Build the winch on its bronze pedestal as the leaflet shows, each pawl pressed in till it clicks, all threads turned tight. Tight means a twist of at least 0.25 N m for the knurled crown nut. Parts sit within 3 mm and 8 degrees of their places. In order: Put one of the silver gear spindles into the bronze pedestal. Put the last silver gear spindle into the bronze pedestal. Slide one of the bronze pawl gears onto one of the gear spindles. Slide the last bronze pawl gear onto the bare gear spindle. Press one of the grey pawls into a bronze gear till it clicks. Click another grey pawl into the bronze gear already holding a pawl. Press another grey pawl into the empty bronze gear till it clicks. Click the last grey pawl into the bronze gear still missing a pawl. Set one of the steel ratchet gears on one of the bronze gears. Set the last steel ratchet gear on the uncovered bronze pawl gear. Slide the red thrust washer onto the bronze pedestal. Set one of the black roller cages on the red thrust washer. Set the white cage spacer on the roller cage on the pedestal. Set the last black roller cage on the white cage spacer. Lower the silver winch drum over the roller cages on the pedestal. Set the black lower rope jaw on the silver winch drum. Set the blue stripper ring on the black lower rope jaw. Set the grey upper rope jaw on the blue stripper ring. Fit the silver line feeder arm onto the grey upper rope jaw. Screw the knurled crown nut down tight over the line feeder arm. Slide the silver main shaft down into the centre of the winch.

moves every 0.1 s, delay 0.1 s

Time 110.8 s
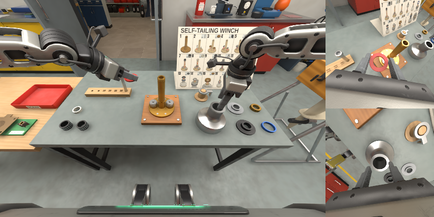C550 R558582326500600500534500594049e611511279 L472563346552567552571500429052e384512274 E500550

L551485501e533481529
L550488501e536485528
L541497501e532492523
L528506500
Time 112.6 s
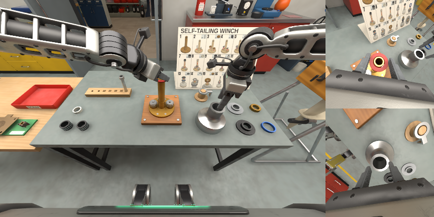C550 R558582326500600500534500594049e611511280 L500567347552567552571500429052e406510294 E500550

L500542500e503528508
L500544500e502532507
L500543500e501532505
L500535500
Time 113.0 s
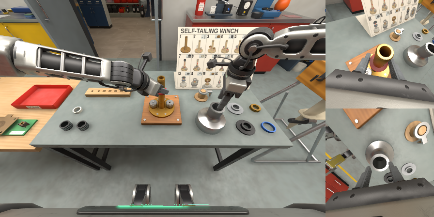C550 R558582326500600500534500594049e611511279 L500584347552567552571500429052e407522297 E500550

L500526500
L499516500
L499508499
L500503500
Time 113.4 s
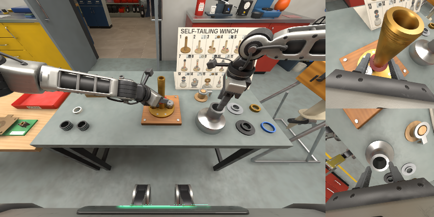C550 R558583326500600500534500594049e611511280 L500597347553567552571500429052e407532298 E500550

L500502500
hold
hold
L500502500499500500510
hold
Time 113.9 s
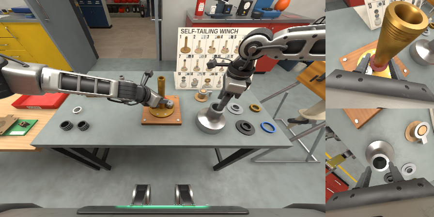C550 R558583326500600500534500594049e611511280 L500597347553567553571500429052e407532298 E500550

hold
hold
L495497496
L488493488
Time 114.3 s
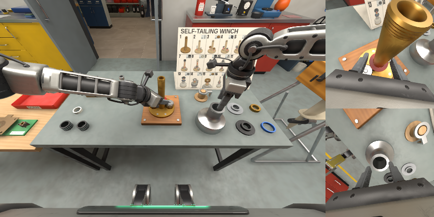C550 R558583326500600500534500594049e611511280 L500598347553567552571499429062e407532298 E500550

L478489480e475492485
L467487474e467488475
L458490474500499500500e461490467
L452496478
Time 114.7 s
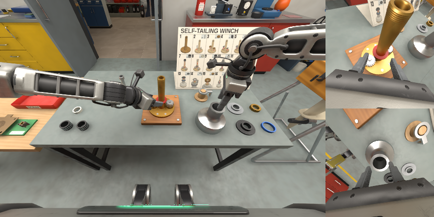C550 R558582326500600500534500594049e611511279 L490593339553567552571500429062e397529291 E500550

L450501482500499500500e461502454
L449503484500499500500e464504449
L448504485500499500500e470504446
L448504486500499500500e474505444
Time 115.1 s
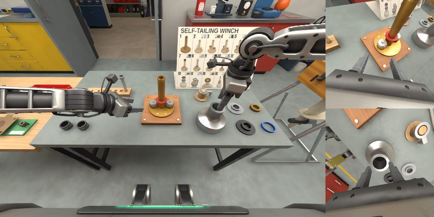C550 R558582326500600500534500594049e611511279 L469592330552567553572500431062e380529271 E500550

L448505486500498500500e479506443
L449505486e486506443
L449504486500499501500
L448504486500499501500
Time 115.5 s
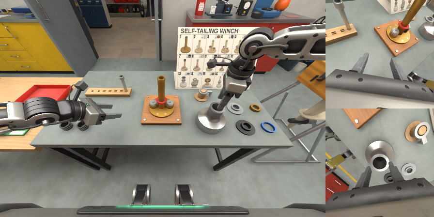C550 R558582326500600500534500594049e611511280 L446594324551567555574499432062e371531246 E500550

L448505485
L448505485500499500500e503506456
L449504486e505508462
L449504486500499500500e506508466
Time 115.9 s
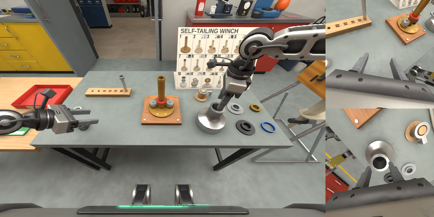C550 R558582326500600500534500594049e611511279 L423596317549567556575500434062e371533224 E500550

L452505487e506508474
L457506488500499501500e506510481
L468509493
L483514499
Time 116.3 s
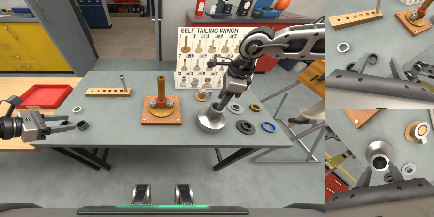C550 R558582326500600500534500594049e611511279 L402598312548567557576500435062e373537212 E500550

L494515503
L499511504
L501507502e498497506
L501504502e498495506
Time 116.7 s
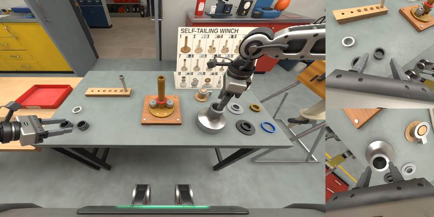C550 R558582326500600500534500594049e611511279 L397604312548567557576500435062e373538214 E500550

L501503501e498494505
Le499496503
hold
hold
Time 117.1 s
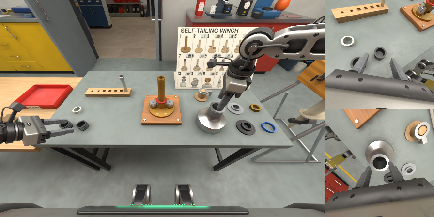C550 R558582326500600500534500594049e611511279 L398605312548567557576500435062e372536216 E500550

hold
L506505506500500500496
L512511512
L513515513e495493526
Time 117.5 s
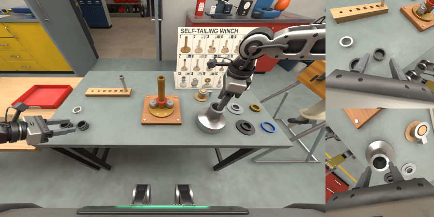C550 R558582326500600500534500594049e611511280 L400606314548567557576500435058e372536218 E500550

L510516511e496492526
L508514509
L506511507
L503507504
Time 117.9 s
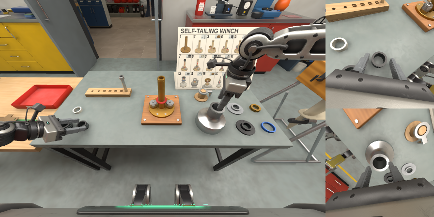C550 R558582326500600500534500594049e611511279 L404613319548567557576500435058e370534230 E500550

L501504502
L501502501
hold
hold
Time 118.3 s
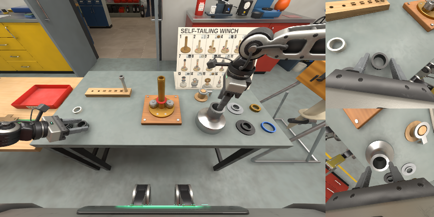C550 R558582326500600500534500594049e611511280 L405615320548567557576500435058e370534232 E500550

hold
L500500500500500500460
L500500500500500500460
L500500500500500500460
L500500500500500499490
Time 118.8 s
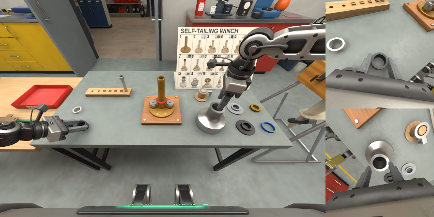C550 R558582326500600500534500594049e611511280 L405615320548567557576500435043e370534232 E500550

L500494500500500499490
L501483500500500500490
Re500501500 L507472502e500494487
L516464505
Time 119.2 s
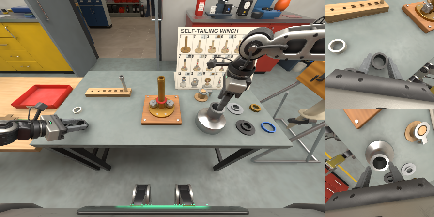C550 R558582326500600500534500594049e611511279 L405611320548567557576500435042e370534229 E500550

L527464507
L536466511
L542471512
L544473513
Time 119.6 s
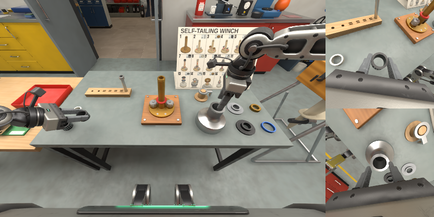C550 R558582326500600500534500594049e611511280 L416596323548567557576500435042e370531228 E500550

L543473513
L543472513
L543472512
L543472512
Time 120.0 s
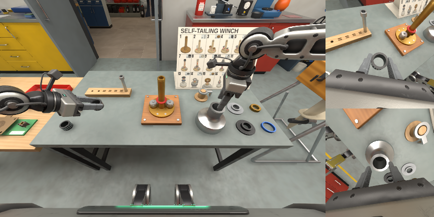C550 R558582326500600500534500594049e611511280 L435584328548567557576500435042e370531238 E500550

L543472513
Re500500500 L543473512e511493543
L543473512
L543473512
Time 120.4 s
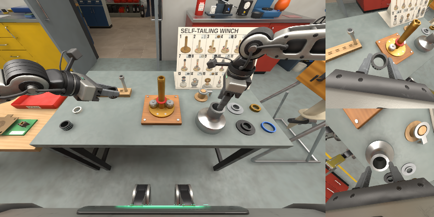C550 R558582326500600500534500594049e611511279 L454572334548567557576500435042e373530255 E500550

L544475513
L545477513
L547480513e531486543
L548484514
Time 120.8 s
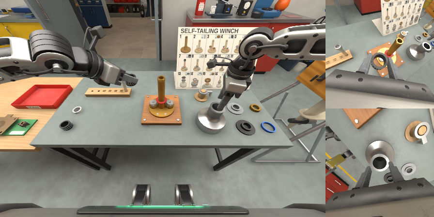C550 R558582326500600500534500594049e611511279 L473561340548567557577500436042e383526275 E500550

L546488513
L543492512
L534498510
L521508506
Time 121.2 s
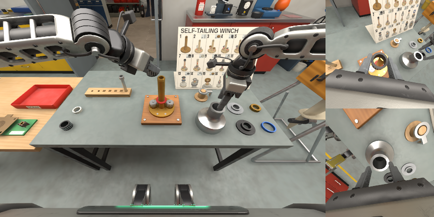C550 R558582326500600500534500594049e611511279 L493556345548567557577500436042e398522291 E500550

L510512502
L503510501e503501502
L500506500e501498500
L500503500e500501500
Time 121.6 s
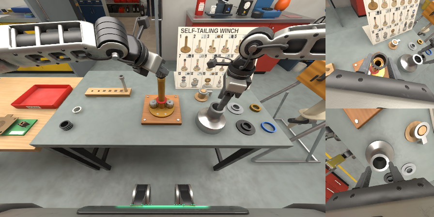C550 R558582326500600500534500594049e611511279 L499560347548567557577500436042e404523295 E500550

L500502500
hold
hold
hold
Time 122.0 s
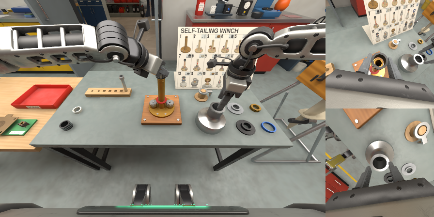C550 R558582326500600500534500594049e611511279 L499560347548567557577500436042e404523295 E500550

L500504500
L501509500
L501518500
L500527500
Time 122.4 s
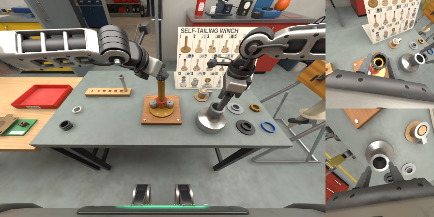C550 R558582326500600500534500594049e611511279 L500563347548567557576500436042e404524296 E500550

L500535500
L500540500e502519501
L500543499e504520501
L500542499e504524500
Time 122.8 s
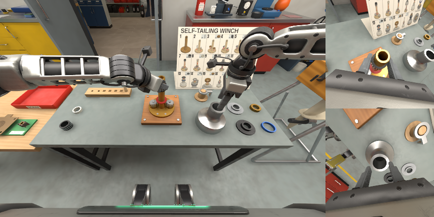C550 R558582326500600500534500594049e611511279 L500579347548567557577500436042e404532296 E500550

L500534500e503522499
L499524500
L500514500
L500508500
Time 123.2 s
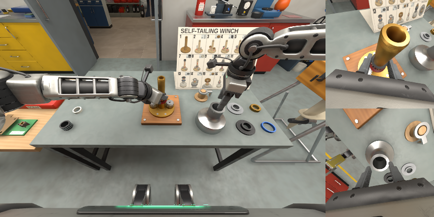C550 R558582326500600500534500594049e611511280 L499593347548567557576500436042e405541296 E500550

hold
hold
L499502500499500501515
hold
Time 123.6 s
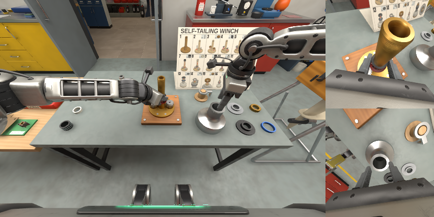C550 R558582326500600500534500594049e611511280 L500594347548567557576500435042e405543296 E500550

hold
hold
L499499498
L493495491
L484490483
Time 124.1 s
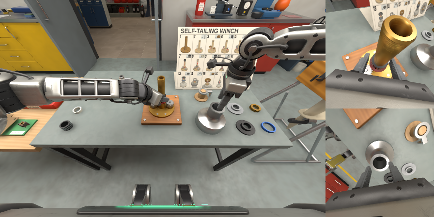C550 R558582326500600500534500594049e611511280 L499594347547567557576500435057e405542296 E500550

L472488477
L460489475e463490470
L452494482e459489462
L447501492e462489458
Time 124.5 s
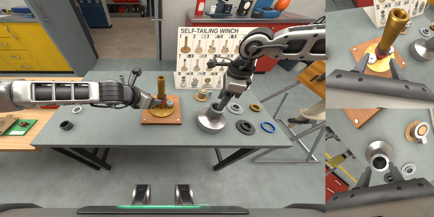C550 R558582326500600500534500594049e611511279 L487590338547567557577500436057e393539287 E500550

L445506498e466489456
L445506499e472490456
L445506500e476488457
L445507500
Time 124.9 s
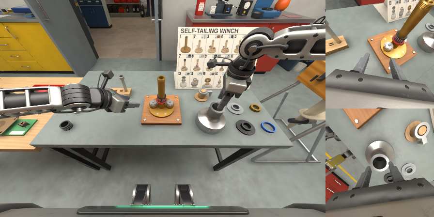C550 R558582326500600500534500594049e611511279 L464591335548567557576500435057e378535268 E500550

L445507500
L445507500500500500500
L445506500
L445507500
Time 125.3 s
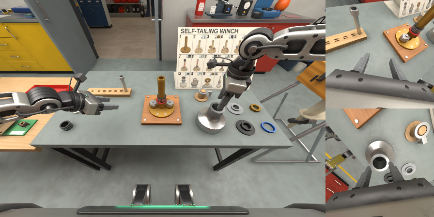C550 R558583326500600500534500594049e611511280 L440594335548567557577500436057e372532251 E500550

L445507500
L446507499
L446506499
L445506500
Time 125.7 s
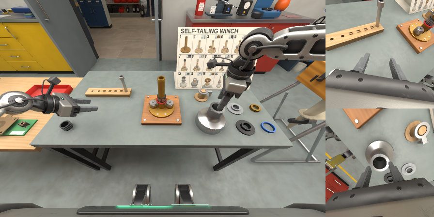C550 R558583326500600500534500594049e611511280 L415597335548567557577500436057e370532240 E500550

L445506500
L447507500
L450507500
L456509501
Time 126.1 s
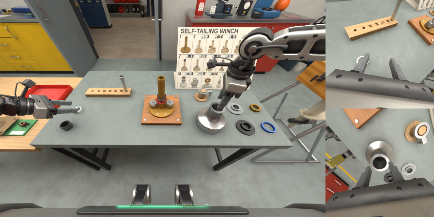C550 R558583326500600500534500594049e611511280 L391600335548567557576500436057e370532238 E500550

L471513504
L487516506
L497515505
L501510504
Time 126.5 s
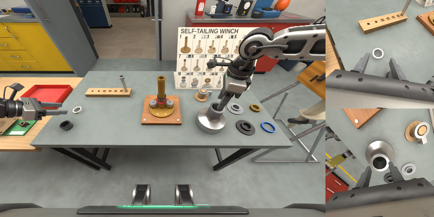C550 R558583326500600500534500594049e611511280 L378605336548567557576500435057e371534244 E500550

L502506502
L501503501
hold
hold
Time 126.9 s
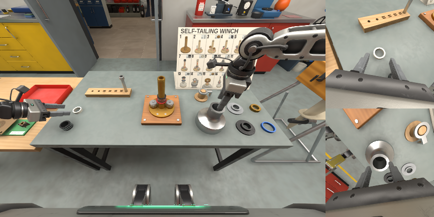C550 R558583326500600500534500594049e611511280 L378608337548567557576500435057e371535247 E500550

L505506506
L510511512
L511514514
L510513512
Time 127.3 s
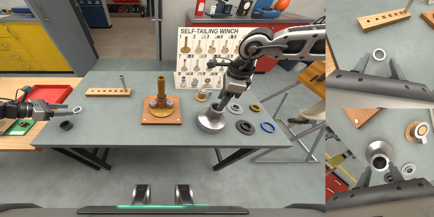C550 R558583326500600500534500594049e611511280 L380610340548567556576500435057e372536250 E500550

L508511509
L506508507
L503505504
L502503503
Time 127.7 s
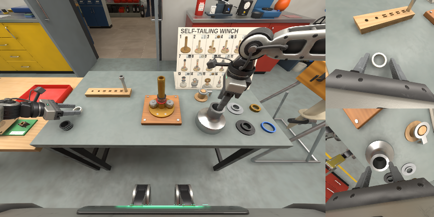C550 R558583326500600500534500594049e611511280 L384615344548567556576500435057e374539255 E500550

hold
hold
hold
L500499500500500499460
L500500500500500499460
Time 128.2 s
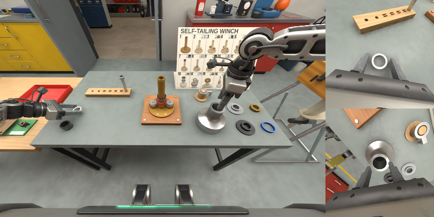C550 R558583326500600500534500594049e611511280 L384616345548567557576500435057e374539256 E500550

L500500500500500500460
L500500500500500501490
L500494500500500500490
L501483500500500500490
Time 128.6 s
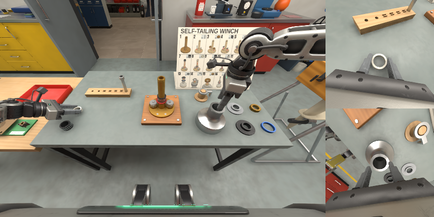C550 R558583326500600500534500594049e611511280 L385616345548567557576500435041e374539256 E500550

L508472500
L518466500
L530466500
L540471501
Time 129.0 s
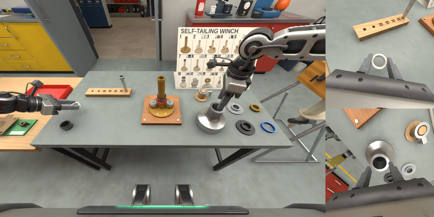C550 R558583326500600500534500594049e611511280 L388605345548567557576500436041e372535251 E500550

L546475501
L548476501
L548476501
L548476501
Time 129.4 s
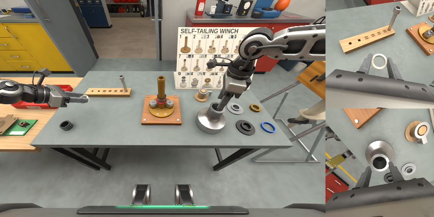C550 R558583326500600500534500594049e611511280 L410592345548567557576500435041e371531247 E500550

Re500500500 L548476501e502492511
L548476501e503491514
L548476501e505490518
L548477501e507489522
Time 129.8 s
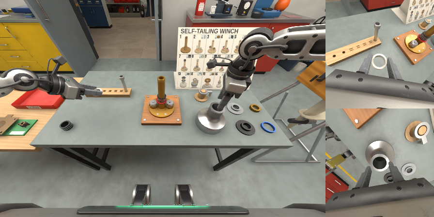C550 R558583326500600500534500594049e611511280 L428583346548567557576500435041e372529251 E500550

L548476501e509488525
L548476501e511487527
L548476501e514484529
L547477501
